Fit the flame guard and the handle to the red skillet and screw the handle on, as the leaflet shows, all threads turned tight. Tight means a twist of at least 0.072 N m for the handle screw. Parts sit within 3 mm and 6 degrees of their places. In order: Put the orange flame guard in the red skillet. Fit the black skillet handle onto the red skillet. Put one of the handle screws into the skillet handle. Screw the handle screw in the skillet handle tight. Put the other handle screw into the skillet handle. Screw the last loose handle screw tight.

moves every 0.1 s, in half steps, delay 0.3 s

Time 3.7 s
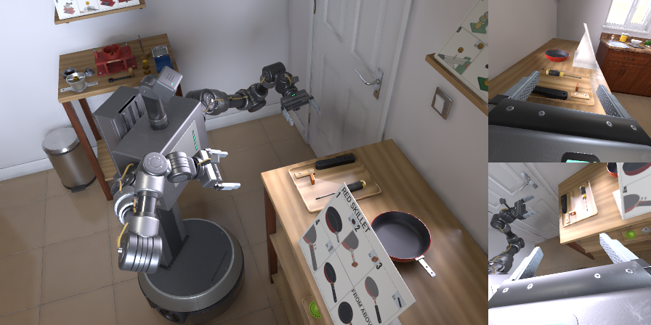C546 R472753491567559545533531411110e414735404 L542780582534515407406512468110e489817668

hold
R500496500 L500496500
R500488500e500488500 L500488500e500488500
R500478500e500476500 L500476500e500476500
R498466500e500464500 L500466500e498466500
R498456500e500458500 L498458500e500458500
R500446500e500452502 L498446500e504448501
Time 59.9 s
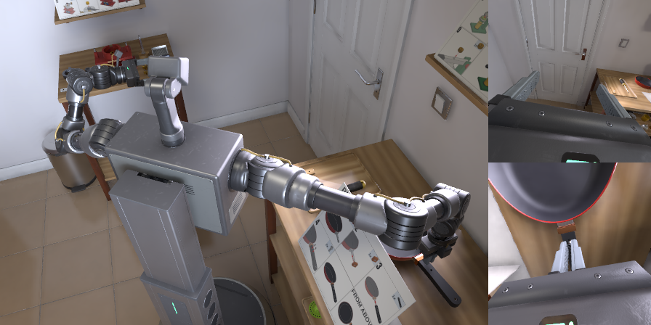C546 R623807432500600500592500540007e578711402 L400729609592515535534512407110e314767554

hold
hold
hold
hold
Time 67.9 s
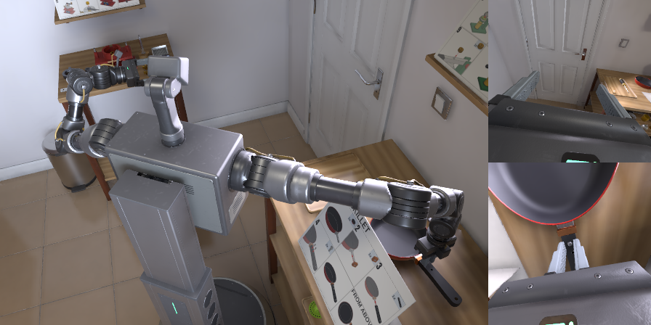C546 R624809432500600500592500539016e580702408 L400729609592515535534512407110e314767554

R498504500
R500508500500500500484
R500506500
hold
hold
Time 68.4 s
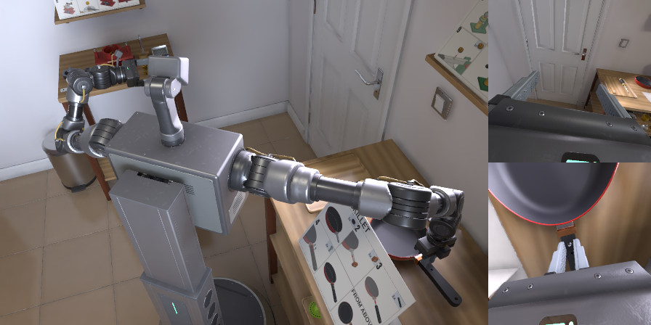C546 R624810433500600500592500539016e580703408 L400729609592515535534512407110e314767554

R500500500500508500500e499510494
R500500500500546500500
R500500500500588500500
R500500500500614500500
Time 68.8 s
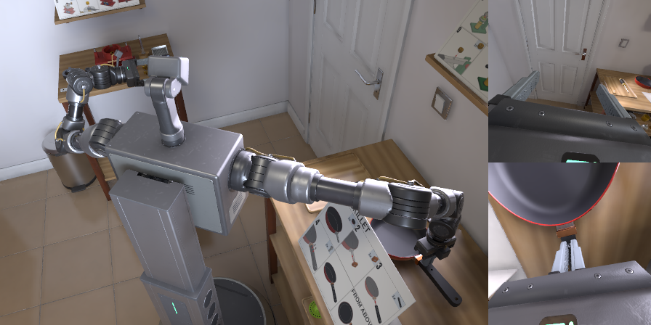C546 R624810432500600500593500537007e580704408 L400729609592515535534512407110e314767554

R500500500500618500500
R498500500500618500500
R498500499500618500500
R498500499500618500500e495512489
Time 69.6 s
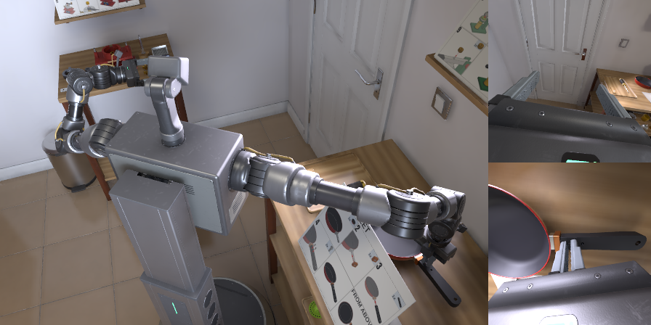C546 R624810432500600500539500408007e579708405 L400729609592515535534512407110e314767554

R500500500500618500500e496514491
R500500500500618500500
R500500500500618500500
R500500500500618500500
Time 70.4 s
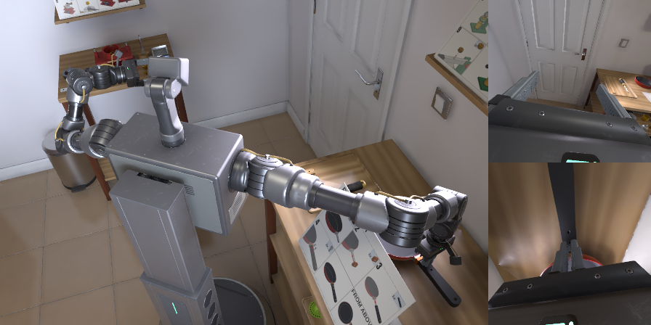C546 R624810432500600500405500469007e579712403 L400729609592515535534512407110e314767554

R500500500500618500500
R498500499500620500500
R498500499500618500500
R498500499500618500500e497514495
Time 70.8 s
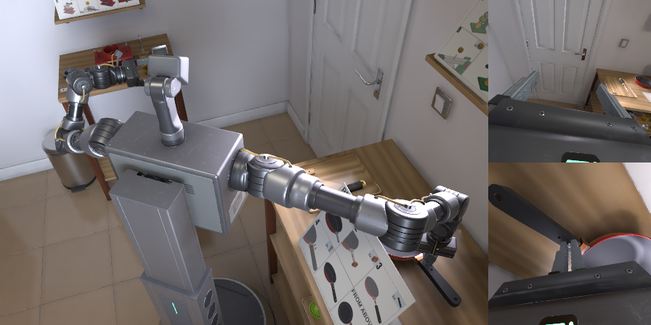C546 R624810432500600500414500550007e578714402 L400729609592515535534512407110e314766554

R500500498500616500500
R500500498500616500500
R500500498500610500510
R500500498500572500505
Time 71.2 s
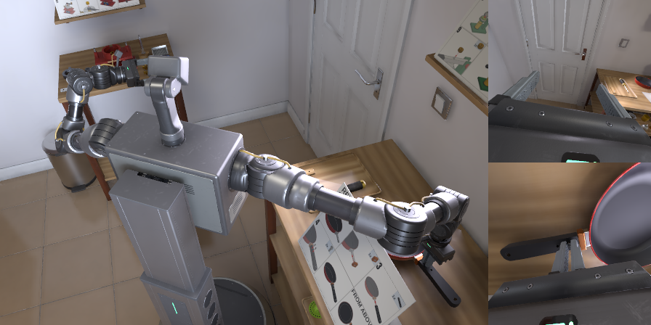C546 R623810432500600500479500598007e578716401 L400729609592515535534512407110e314767554

hold
hold
hold
R500494502500500500500
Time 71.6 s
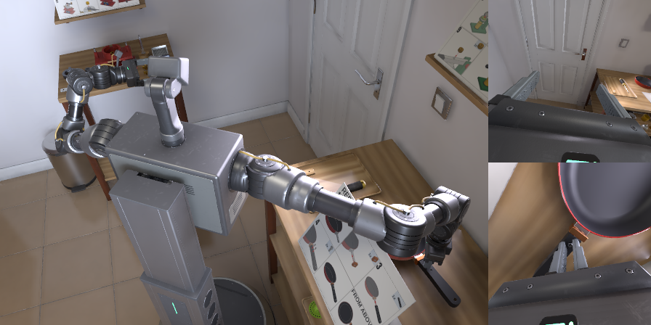C546 R623811432500600500532500595012e578717401 L400729609592515535534512407110e314767554

R500492500500492500503
R500494500500454500500
R500498500500412500500e501498498
R500498502500386500500
R500500502500382500500
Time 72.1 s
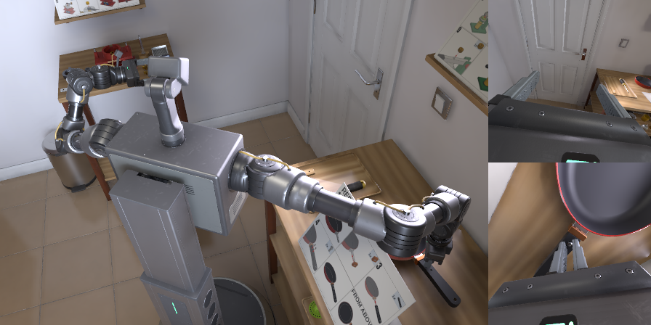C546 R624810432500600500527500596012e577716401 L400729609592515535534512407110e314767554

R500502500500380500500
R500500500500382500500
R500498500500384500500
R498498500500384500500e501492504
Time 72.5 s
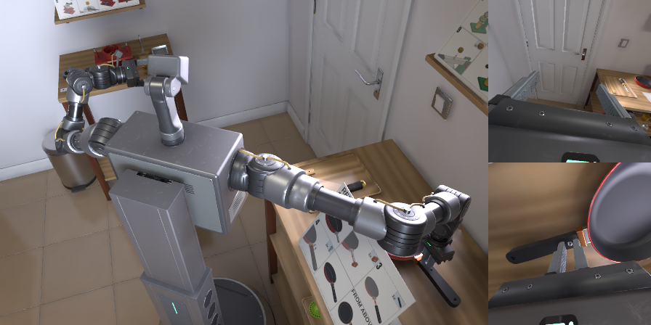C546 R624810432500600500451500587015e578715401 L400729609592515535534512407110e314766554

R500500500500382500500
R500500500500382500500
R500500500500382500500e500494500
R500500500500384500500
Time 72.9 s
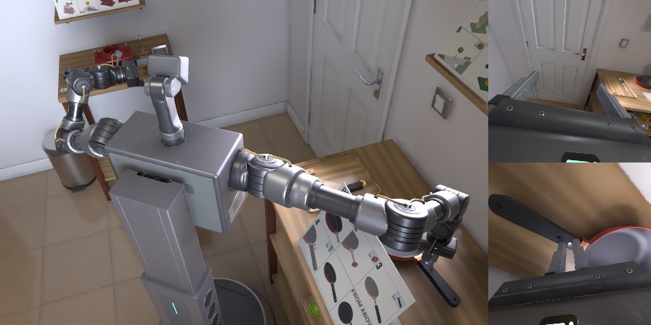C546 R624809432500600500403500522015e578713402 L400729609592515535534512407110e314767554

R502500501500382500500
R500500500500382500500
R500500500500382500500
R500498502500382500500
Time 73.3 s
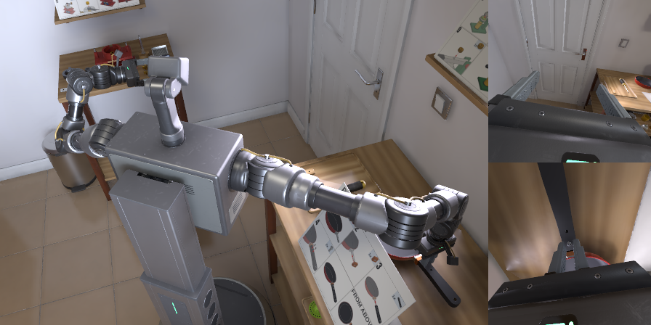C546 R624809432500600500418500443015e579711403 L400729609592515535534512407110e314767554

R500500500500382500500e500494502
R500500500500382500500
R500500500500382500500
R500500500500384500500
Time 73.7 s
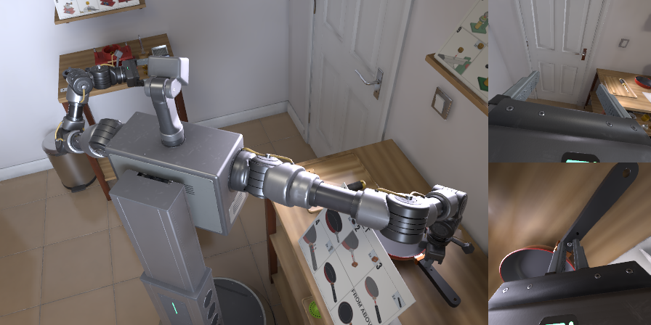C546 R624809432500600499488499401015e579709404 L400729609592515535534512407110e314767554

R500500500502384500500
R500498500500382500500
R500498500500382500500e501492504
R500500502500382500500
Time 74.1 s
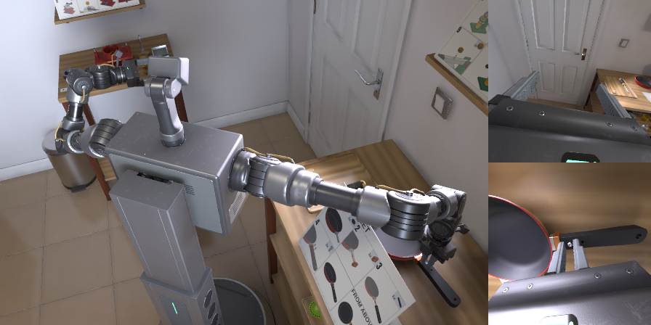C546 R624810432500600499565500424015e579706406 L400729609592515535534512407110e314767554

R500500500500382502500
R500500500500390500500
R500500502500428500500
R500500500500470500500
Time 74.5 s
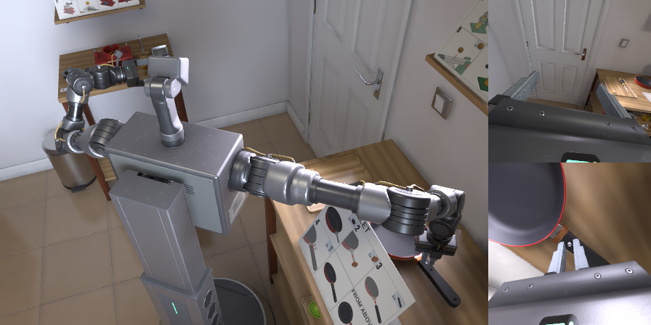C546 R624809432500600500600500497015e580704407 L400729609592515535534512407110e314767554

hold
hold
R500500500
R498502500
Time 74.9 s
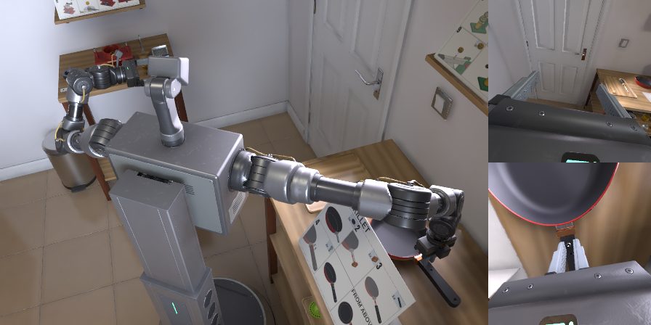C546 R624809433500600500592500540015e580703408 L400729609592515535534512407110e314767554

R498506500
R498508500500500500485
hold
hold
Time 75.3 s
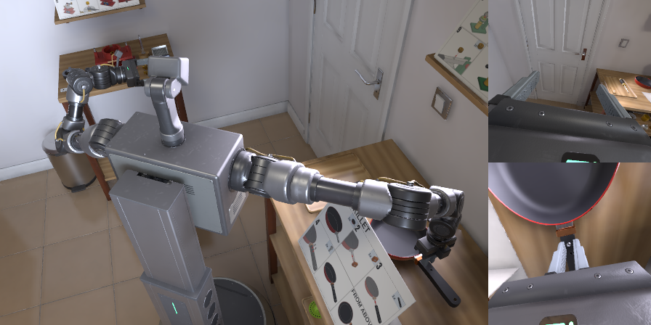C546 R624810433500600500592500539015e580703408 L400729609592515535534512407110e314767554

hold
hold
hold
R500500500500526500500
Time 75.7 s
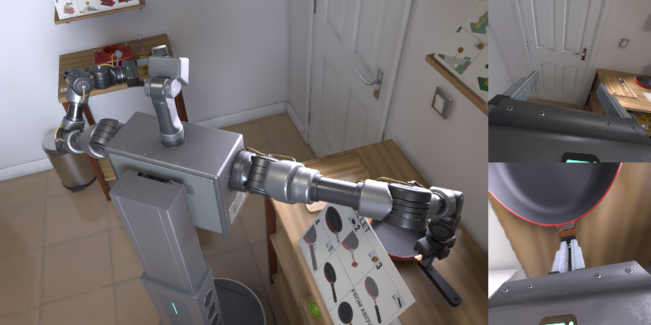C546 R624811432500600500592500539007e580703408 L400729609592515535534512407110e314767554

R500500500500570500500
R500500498500604500500e495512487
R500500498500616500500
R500500498500618500500
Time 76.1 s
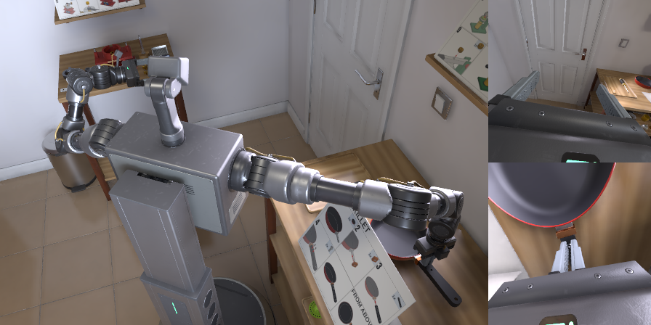C546 R624811432500600500598500519007e580704408 L400729609592515535534512407110e314767554

R500500498500618500500
R498500500500618500500
R498500500500616500500e495514489
R500500500500616500500
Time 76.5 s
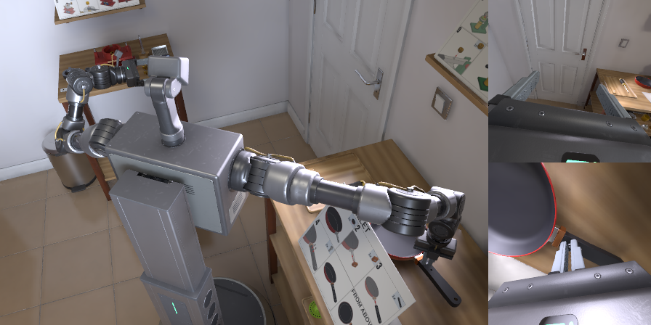C546 R624811432500600500580500440007e580706406 L400729609592515535534512407110e314767554

R500500500500618500500
R500500500500618500500
R500500500500618500500
R500500500500618500500
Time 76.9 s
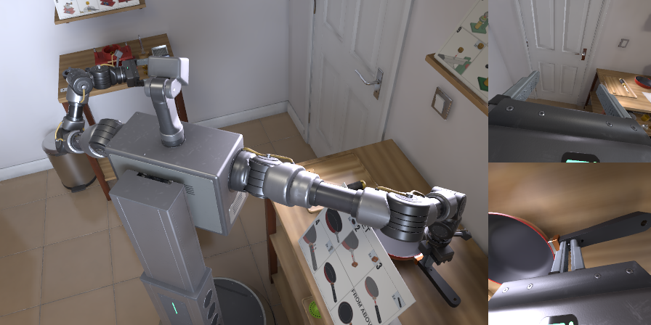C546 R624811432500600500510500401007e579709404 L400729609592515535534512407110e314767554

R500500500500618500500e499514496
R500500500500618500500
R500500500500618500500
R500500500500618500500
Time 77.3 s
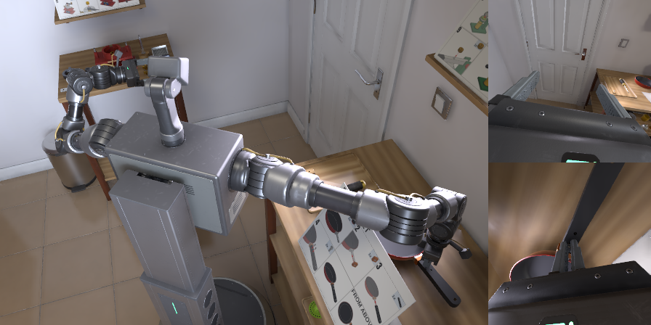C546 R624811432500600500432500426007e579711403 L400729609592515535534512407110e314767554

R500500500500616500500e499516496
R500500500500618500500
R500500500500618500500
R500500500500618500500
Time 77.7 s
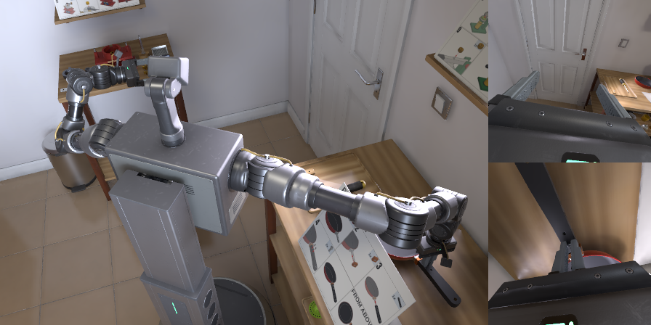C546 R624811432500600500400500500007e578713402 L400729609592515535534512407110e314767554

R500500500500618500500
R500500500500618500500e498514492
R500500500500618500500
R500500498500618500500
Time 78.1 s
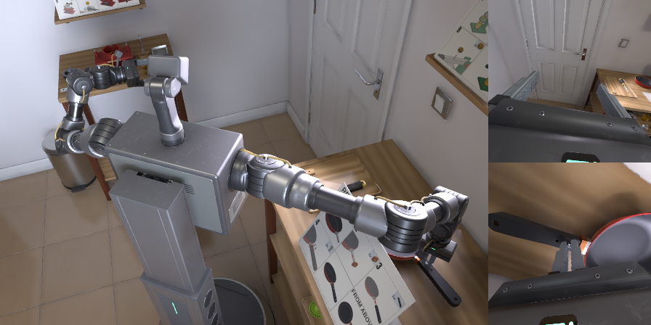C546 R623811432500600500433500575007e578715402 L400729609592515535534512407110e314767554

R500498498500618500500
R500498498500592500510
R500498500500548500505
hold
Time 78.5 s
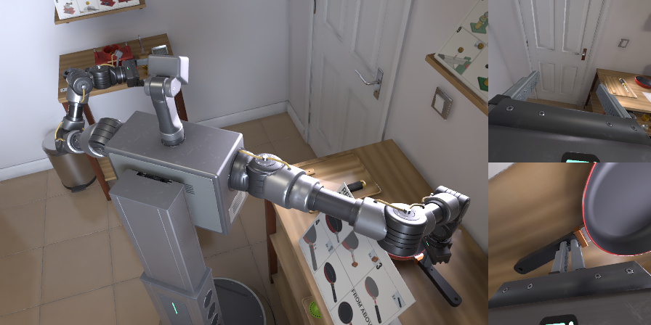C546 R623811432500600500511500599007e578717401 L400729609592515535534512407110e314766554

R500500500
hold
hold
R500498500
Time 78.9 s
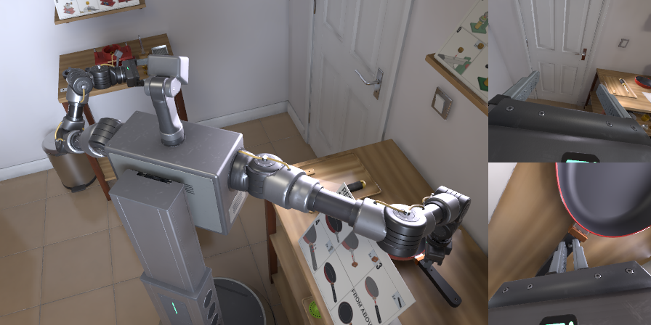C546 R623811432500600500532500595012e578717401 L400729609592515535534512407110e314766554

R500492500
R500492500500476500503
R498496500500432500500e499498494
R498500500500396500500
R500498500500384500500
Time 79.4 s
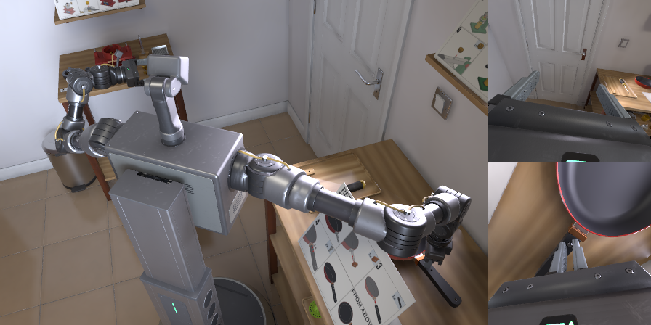C546 R624810432500600500526500597012e578717401 L400729609592515535534512407110e314766554

R500498500500382500500
R500500500500382500500
R500500500500382500500e500492500
R500500500500384500500
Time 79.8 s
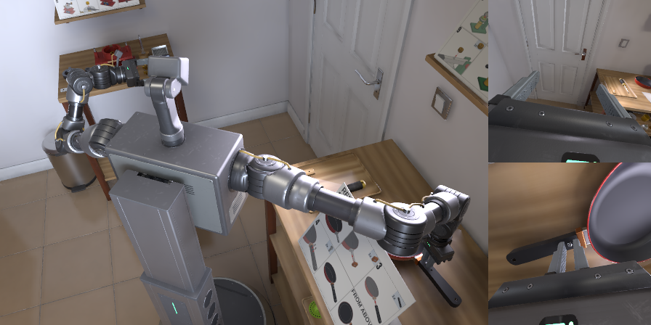C546 R623809432500600500452500587015e578715401 L400729609592515535534512407110e314767554

R500500500500382500500
R500500500500382500500
R500500500500382500500
R500500502500384500500e503494505
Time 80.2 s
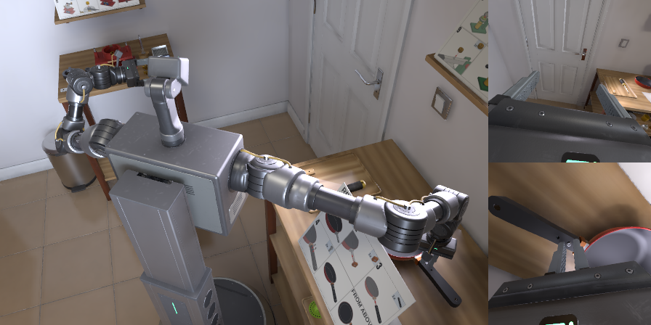C546 R623810432500600500403500523015e578713402 L400729609592515535534512407110e314767554

R500500500500382500500
R500500500500382500500
R500500500500384500500
R500498502500382500500e500496502
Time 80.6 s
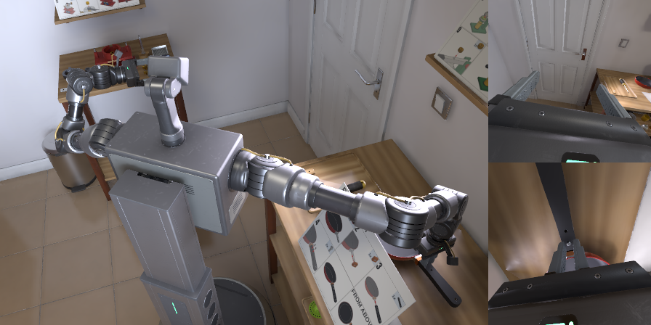C546 R624810432500600500418500442015e578711403 L400729609592515535534512407110e314766554

R500498500500382500500
R500500500500382500500
R500500500500384500500
R500500500500384500500
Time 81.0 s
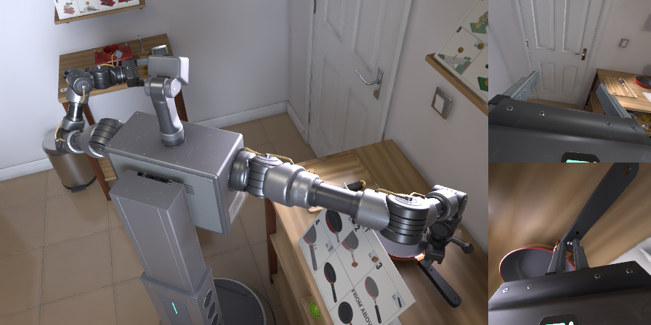C546 R624809432500600500488500401015e579709404 L400729609592515535534512407110e314767554

R500500500500382500500
R500500500500382500500
R500500500502382500500e501492504
R500500500500382500500
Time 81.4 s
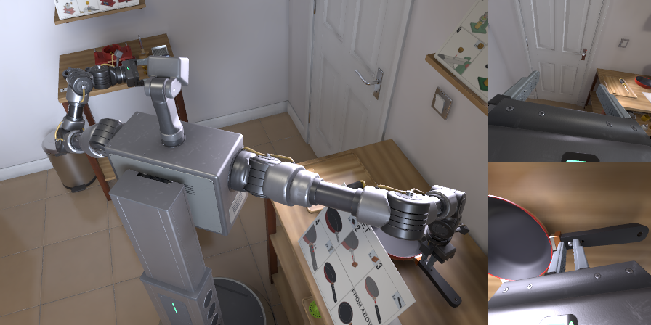C546 R624810432500600499565500424015e579706405 L400729609592515535534512407110e314767554

R500500500500382500500
R500500500500382500500
R500498502500406502500
R500500500500452500500
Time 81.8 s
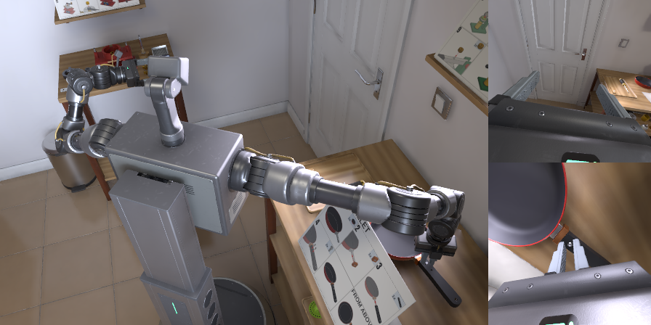C546 R624810432500600499600500498015e580704407 L400729609592515535534512407110e314767554

R500500500
hold
hold
R500504500
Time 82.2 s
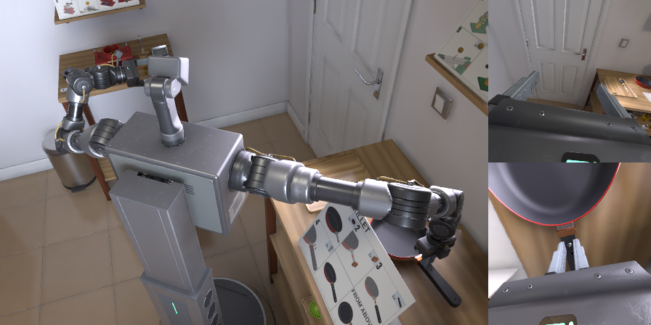C546 R624810432500600500592500539015e580702408 L400729609592515535534512407110e314767554

R500508500500500500485
hold
hold
hold
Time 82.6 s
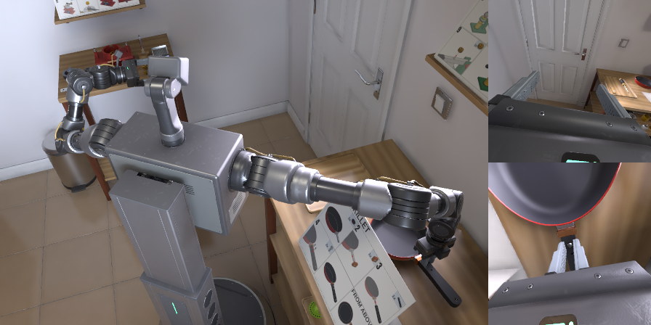C546 R624810432500600500592500539015e580703408 L400729609592515535534512407110e314767554

R500500498500508500500
R500500498500546500500e498512492
R500500498500590500500
R500500500500614500500
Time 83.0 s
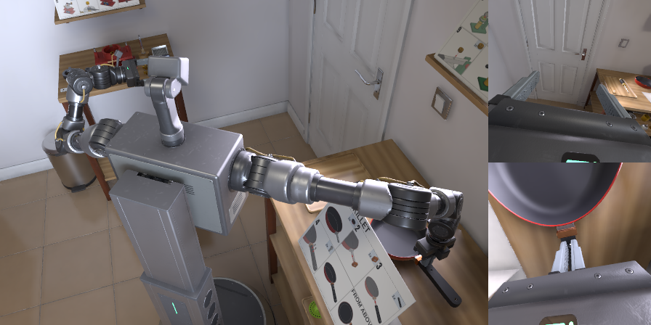C546 R624811432500600500593500538007e580703408 L400729609592515535534512407110e314767554

R500500500500618500500
R500500500500616500500
R498500500500616500500
R498500500500618500500e495514489
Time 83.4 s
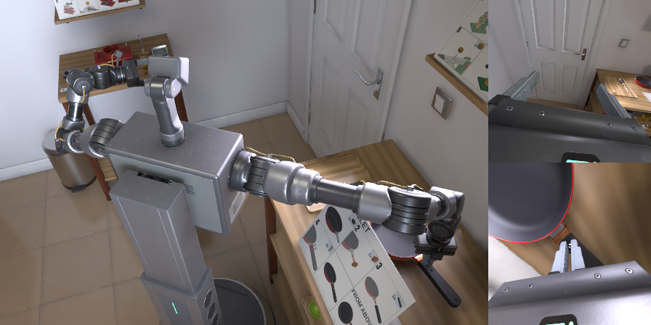C546 R624811432500600500595500467007e580706406 L400729609592515535534512407110e314767554

R498500500500618500500
R500500500500618500500
R500500500500616500500
R500500500500618500500
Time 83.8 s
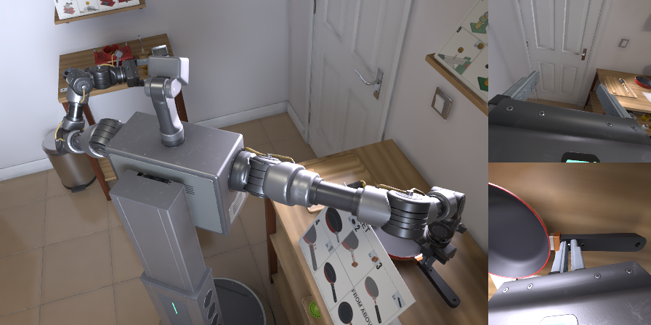C546 R624811432500600500539500408007e579708405 L400729609592515535534512407110e314767554

R499500502500618500500
R499500502500618500500e496512491
R499500502500616500500
R500500502500616500500
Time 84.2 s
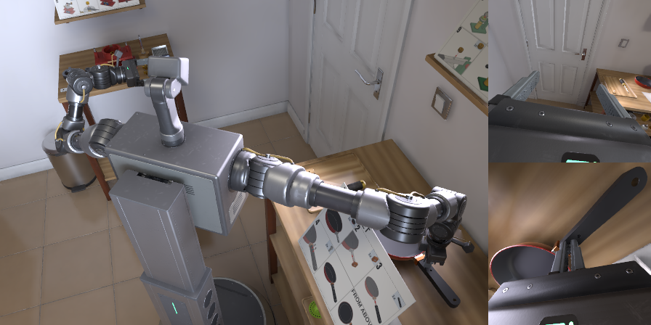C546 R624811432500600500458500409007e579710404 L400729609592515535534512407110e314767554

R500500500500618500500
R500500500500618500500e496512491
R500500500500618500500
R500500500500616500500
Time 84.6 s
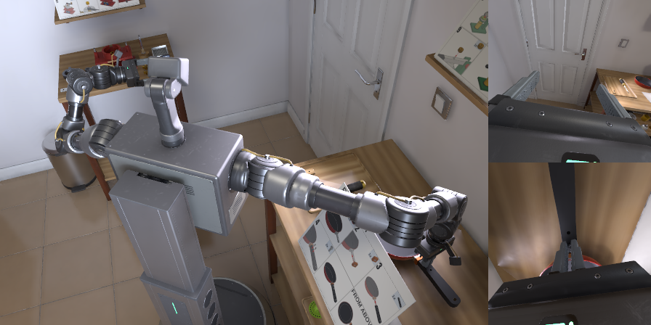C546 R623811432500600500405500470007e579712403 L400729609592515535534512407110e314767554

R500500500500618500500
R500500500500618500500
R500500500500618500500e499514496
R502500500500618500500
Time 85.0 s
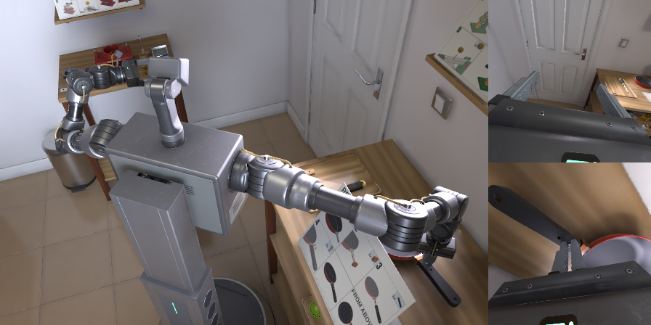C546 R623811432500600500414500550007e578714402 L400729609592515535534512407110e314767554

R502500500500618498500
R500500498500618498500
R500500498500610500510
R500500498500572500505e498514499
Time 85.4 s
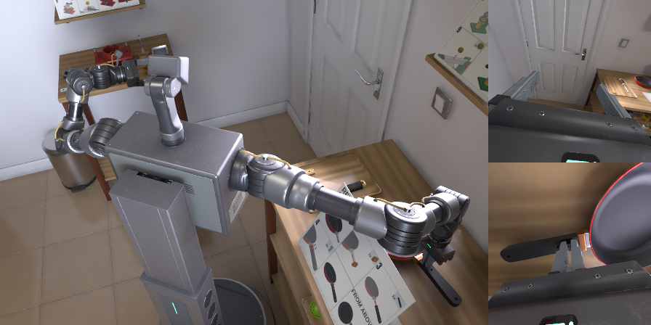C546 R624811432500600500479500598007e578716401 L400729609592515535534512407110e314766554

hold
hold
R500498500500500500500
R498494500
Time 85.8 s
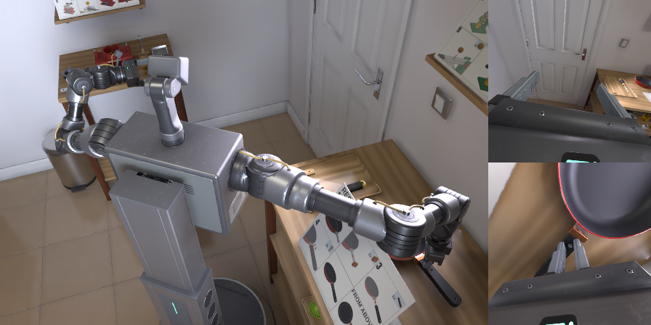C546 R624811432500600500532500595012e577718401 L400729609592515535534512407110e314767554

R498492500500492500500
R500494500500454500500
R500498500500410500503
R500500500500388500500
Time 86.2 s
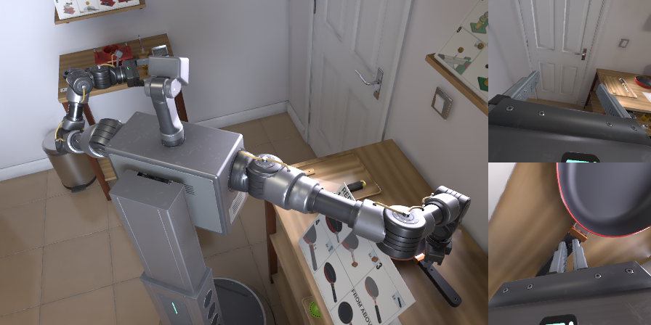C546 R623810432500600500530500595012e577718400 L400729609592515535534512407110e314767554

R500500500500384500500
R500500500500382500500
R500500500500382500500e500494502
R500500500500382500500
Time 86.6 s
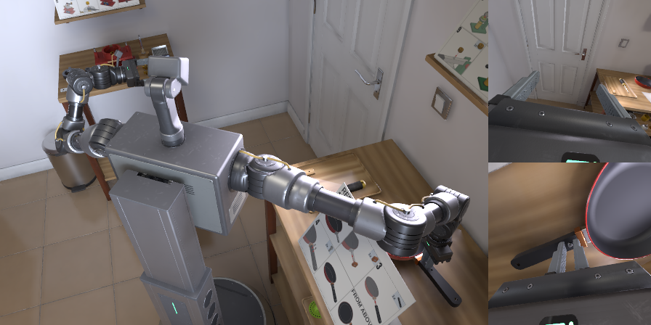C546 R623810432500600500461500592015e577715401 L400729609592515535534512407110e314767554

R500498500500382500500
R500498500500382500500
R500500500500382500500
R500500500500382500500e503494505
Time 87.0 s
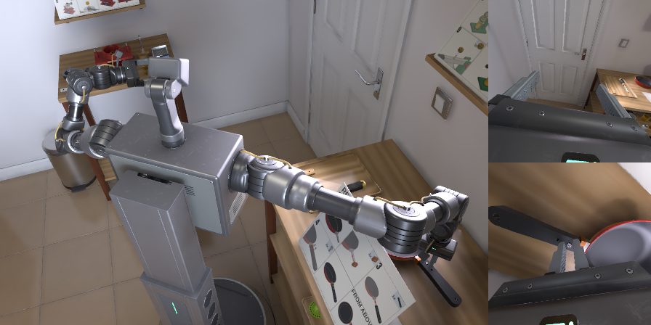C546 R624810432500600500405500532015e578713401 L400729609592515535534512407110e314767554

R500500502500382500500
R500500500500382500500
R500500498500382500500
R500500500500384498500e500492502
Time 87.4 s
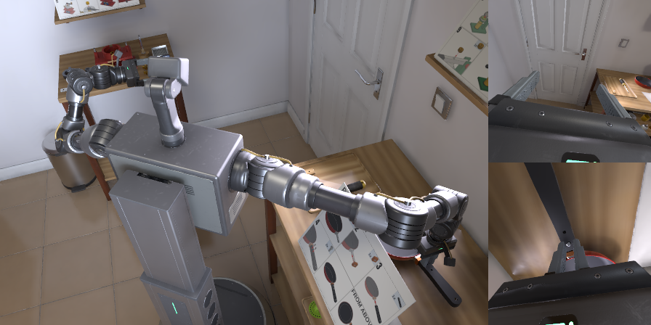C546 R624810432500600500413500451015e578711403 L400729609592515535534512407110e314766554

R500500502500382498500
R500500502500382500500
R500500500500382500500
R500500500500384500500
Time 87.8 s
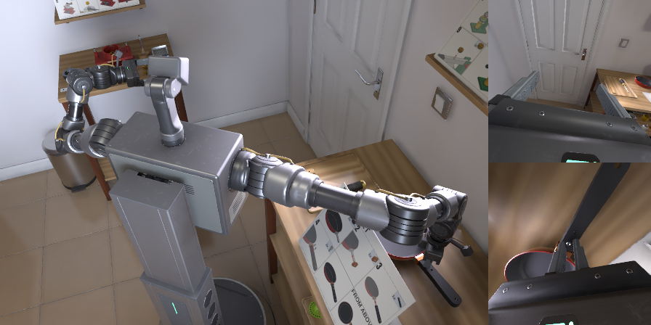C546 R624810432500600500478500403015e579709404 L400729609592515535534512407110e314767554

R500498500500382500500e501492504
R500498500500382500500
R500500500500382500500
R500500500500382500500
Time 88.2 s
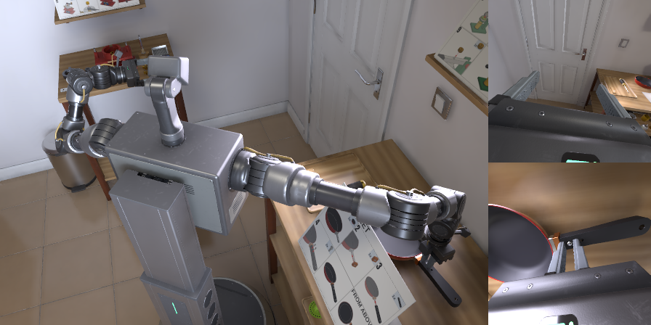C546 R624810432500600500557500418015e579707405 L400729609592515535534512407110e314767554

R500500500500382500500
R500500500500382500500e501492504
R500500500500390502500
R500500500500428502500
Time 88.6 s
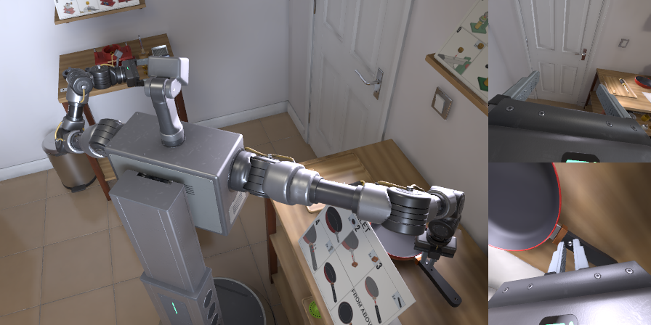C546 R624810432500600500599500487015e580704407 L400729609592515535534512407110e314767554

hold
hold
hold
R500504500
